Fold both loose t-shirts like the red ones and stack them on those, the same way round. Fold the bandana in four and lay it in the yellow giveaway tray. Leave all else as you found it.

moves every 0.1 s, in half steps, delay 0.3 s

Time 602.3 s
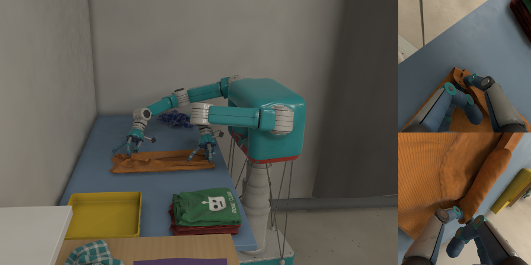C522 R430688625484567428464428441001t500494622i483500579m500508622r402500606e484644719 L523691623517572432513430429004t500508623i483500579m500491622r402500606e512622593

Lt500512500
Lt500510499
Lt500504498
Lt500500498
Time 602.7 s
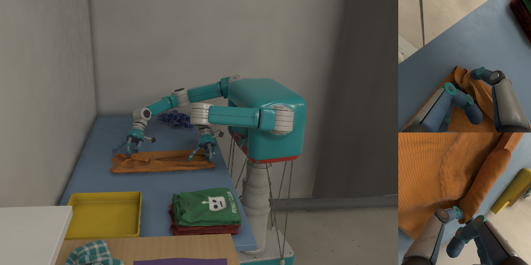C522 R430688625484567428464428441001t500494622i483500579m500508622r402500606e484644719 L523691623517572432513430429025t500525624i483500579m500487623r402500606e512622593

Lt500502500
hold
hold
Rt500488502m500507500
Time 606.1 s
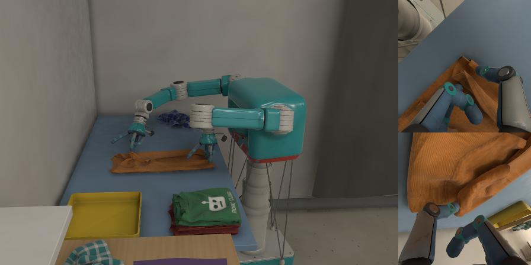C522 R433682625483582445508445417037t500480623i483500579m500530623r402500606e482632715 L522689624504598482519482404031t500531623i483500579m500486623r402500606e512616565

R507494480512474515500 L498504501516500502500
R507494480512474515500 L500502504510500503500
R508494477514472514500 L501502508
R508494477513470512500e503488464 L498502518
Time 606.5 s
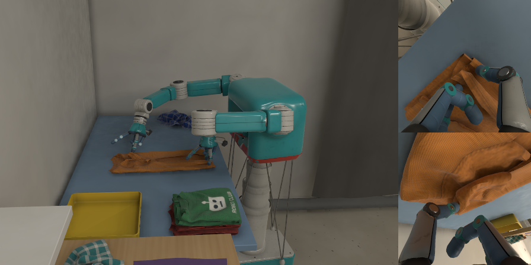C522 R434681622484585449529455416037t500480623i483500579m500530623r402500606e482631710 L521690624501600498520498402031t500531623i483500579m500486623r402500606e514618556

R509496479511470513500e502490467 L499500524
R507496480512472515500e503490469 L498498529
R508498482512472515500e503492469 L498498529
R508500482513472512500 L498500527
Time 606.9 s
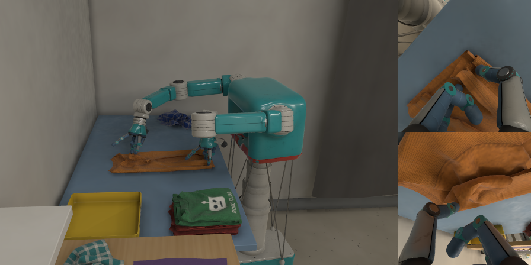C522 R435681618487588454549465420037t500480623i483500579m500530623r402500606e482629704 L520691627500600500520500402031t500531623i483500579m500486623r402500606e513619557

R507506484513472512500 L498498527
R507514484514470514500 L498496527
R506520487516470513500 L499496524
R506524487515472511500 L498498522
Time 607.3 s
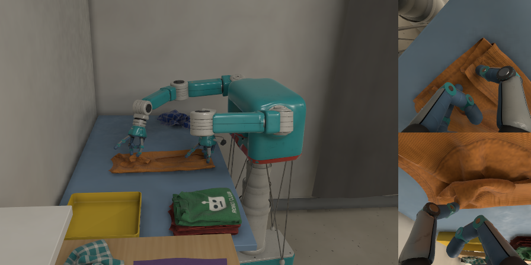C522 R437681614487591460568478430037t500480623i483500579m500530623r402500606e483627697 L520691633500600500520500402031t500531623i483500579m500486623r402500606e512620563

R508524488513474510500 L500498517
R508520493508480510500 L499492515
R508516499505484507500 L501486513
R510512513504486505500 L500482511
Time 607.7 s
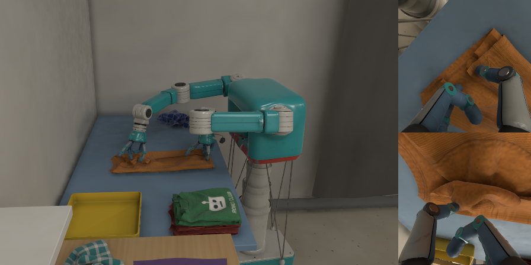C522 R438687611487594467585493447037t500480623i483500579m500530623r402500606e485629688 L519691638500600500520500402031t500531623i483500579m500486623r402500606e511621569

R511508528501488504500 L498478507
R514504542501492504500 L500478506
R516502547501496502500 L501478504
R517502549502498499500e488492556 L502478499
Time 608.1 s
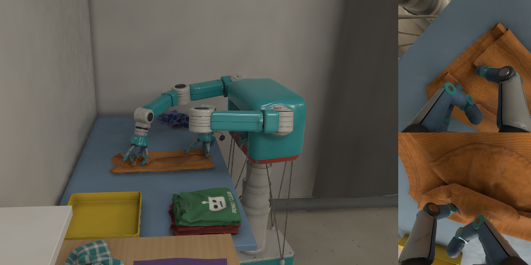C522 R440691613487594469590498457037t500480623i483500579m500530623r402500606e484630691 L519688641500600500520500402031t500531623i483500579m500486623r402500606e511619571

R514498548504498499500 L502478495
R514496546506500498500 L502480493
R516498545505500496500 L503480490
R516496541507500495500 L502480489
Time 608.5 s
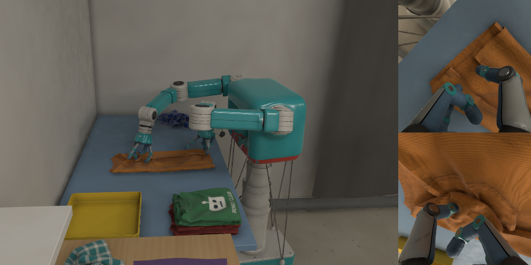C522 R443691624487595470591499459037t500480623i483500579m500530623r402500606e482629703 L519684640500600500520500402031t500531623i483500579m500486623r402500606e511617570

R514494531507500497500 L503480486
R513488523506504498500 L502480484
R512480521505506496500 L502480484
R512472519505508496500 L502482484
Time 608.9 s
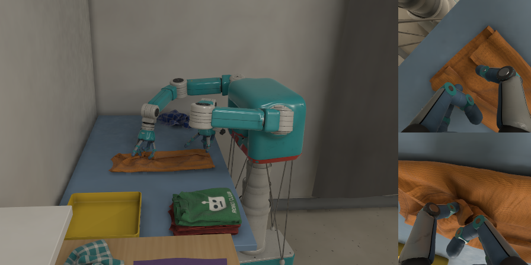C522 R446691632489596474591499459037t500480623i483500579m500530623r402500606e481628711 L519680638500600500520500402031t500531623i483500579m500486623r402500606e511614567

R512466515505512496500 L504482483
R513462510502512495500 L504482483
R510460509502512495500 L502482484
R509462507503512497500 L501484485
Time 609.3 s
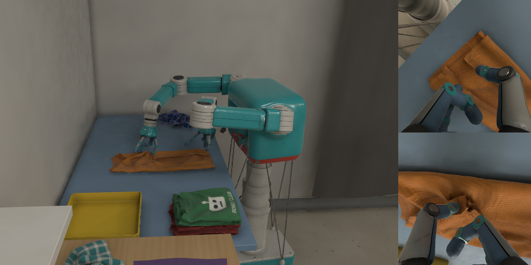C522 R448687636490597478589498454037t500480623i483500579m500530623r402500606e481625713 L519677635500600500520500402031t500531623i483500579m500486623r402500606e512613565

R508466503503512497500 L503486486
R507480502e500484500 L503492490
Re500490500 L501496497e499492498
Le500494500
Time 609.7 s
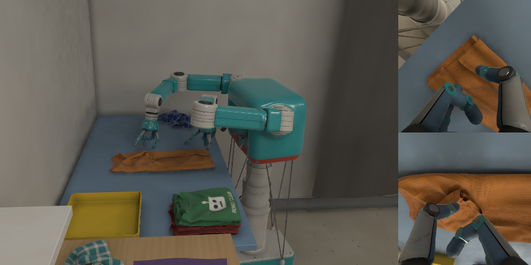C522 R450680638491598481584497446037t500480623i483500579m500530623r402500606e481621715 L519674631500600500520500402031t500531623i483500579m500486623r402500606e513611561

hold
hold
hold
hold
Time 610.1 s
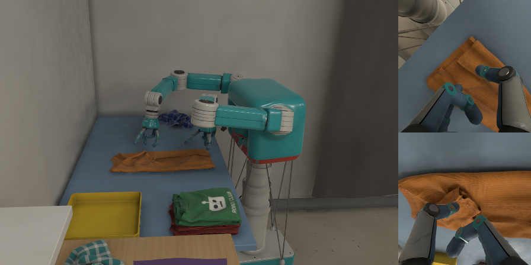C522 R450678638492598481583496444037t500480623i483500579m500530623r402500606e481618715 L519673631500600500520500402031t500531623i483500579m500486623r402500606e513609560

Lt500499500m500493499
hold
Lm500493499
Lm500491500
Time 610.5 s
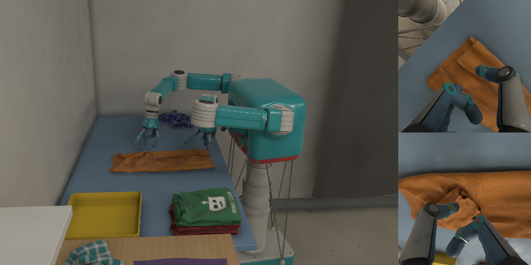C522 R450678638492598481583496444037t500480623i483500579m500530623r402500606e481618715 L519673631500600500520500402032t500531623i483500579m500485623r402500606e513610560

Lm500490501
hold
Lm500495501
hold
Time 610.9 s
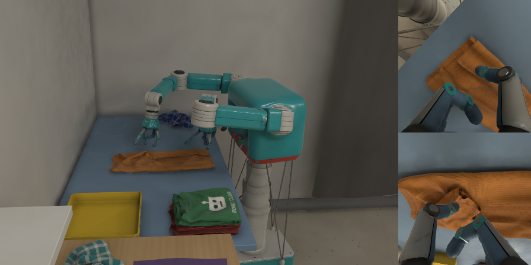C522 R450678638492598481583496444037t500480623i483500579m500530623r402500606e481618715 L519673631500600500520500402040t500530623i483500579m500477622r402500606e513610560

hold
Rt500490500
hold
hold
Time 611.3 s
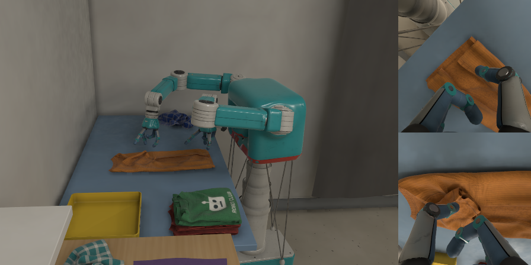C522 R450678638492598481583496444037t500480623i483500579m500530623r402500606e481618715 L519673631500600500520500402046t500530623i483500579m500471623r402500606e513610560

hold
hold
hold
hold
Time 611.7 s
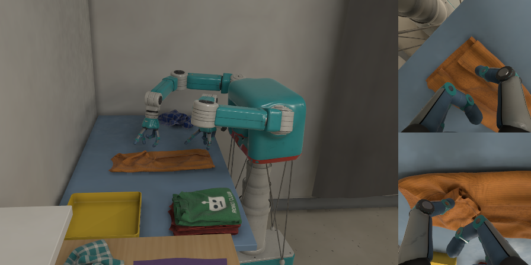C522 R450678638492598481583496444046t500471623i483500579m500530623r402500606e481618715 L519673631500600500520500402046t500530623i483500579m500471623r402500606e513610560

hold
hold
R507494506500508500500 L501498497500494500500
R513490510501514497500 L500498494500488500500
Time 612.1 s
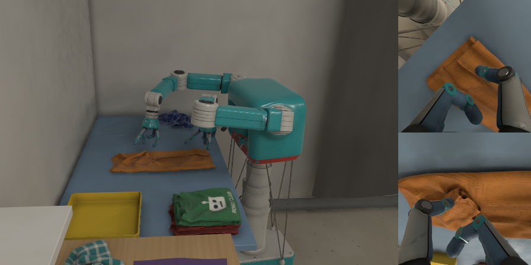C522 R450678638492598481583496444047t500470623i483500579m500530623r402500606e481618715 L519673631500600500520500402046t500530623i483500579m500471623r402500606e513610560

R516488513501516497500 L502496493500484500500
R520488514500516496500 L502496493500482500500
R521488515500518496500 L501496491500480500500
R521488515502522495500 L500498489500478500500
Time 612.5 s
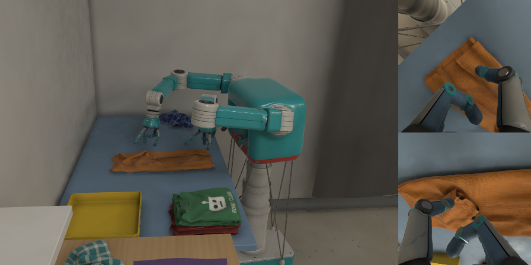C522 R452677639492598482578495438047t500470623i483500579m500530623r402500606e481617717 L519673629500600500527500404046t500530623i483500579m500471623r402500606e514610559

R524488517502524495500 L500498489500478500500
R526488518502524495500 L500498489500476500500
R527488520502526495500 L500496489500474500500
R529488519502528495500 L500496489500472500500
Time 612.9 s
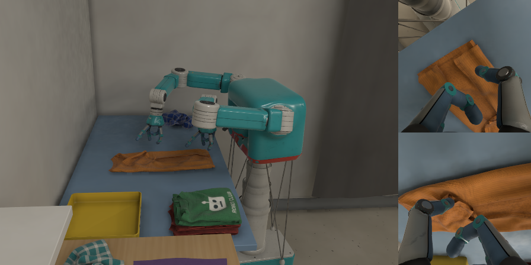C522 R457675643493599485567493426047t500470623i483500579m500530623r402500606e481615720 L519673627500600500542500409046t500530623i483500579m500471623r402500606e514609556

R531490518500530496500 L500498489500472500500
R533490519500530496500 L500498489500472500500
R535490519502532495500 L500496489500470500500
R536492516502532495500e502486512 L501496491498468501500
